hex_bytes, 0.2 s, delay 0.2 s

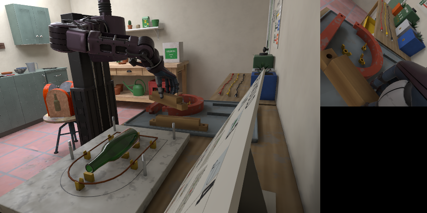R 7 191 782, 0 100 -2, 69 1 72, 22, tips 15 26 107, 19 63 109, 3 59 110, -11 55 105, -23 69 91. Base. Camera 321, -2 29 96, 100 6 0

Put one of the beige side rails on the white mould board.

81C7A77C27F37F38CAE82800800800800800800800800800800800800800800800800800800
